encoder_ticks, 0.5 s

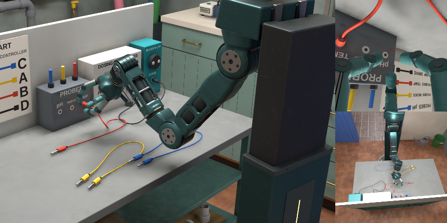R joints -16 29 108 -22 -94 -87, 623 161 113, 56 49 -67, -42 86 27, 31, tips 0 -23 152, 21 12 152, -21 12 152. Torso joints 620. Base. Camera -918 1075 849, 71 -59 -39, -62 -78 4
1866,2373,3276,1801,977,1055,31,0,-23,152,21,12,152,-21,12,152,620,0,0,2048

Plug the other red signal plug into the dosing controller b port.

1859,2403,3220,1912,995,860,31,0,-24,152,21,12,152,-21,12,152,619,0,0,2048
